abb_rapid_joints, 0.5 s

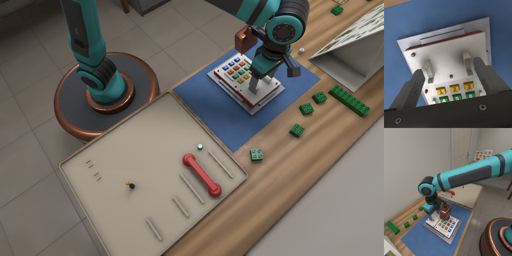R joints -16 13 93 0 73 -149, 758 197 70, 0 0 -100, -26 -97 0, 77. Camera 846 -274 646, -27 33 -91, 81 59 -3
MoveAbsJ [-15.8,13.4,92.9,-0.2,73.4,-149.0], vmax, fine, tool0;
g_MoveTo 76.9;

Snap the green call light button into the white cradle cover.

MoveAbsJ [-7.0,9.1,95.3,-0.1,75.4,-152.4], vmax, fine, tool0;
g_MoveTo 36.9;
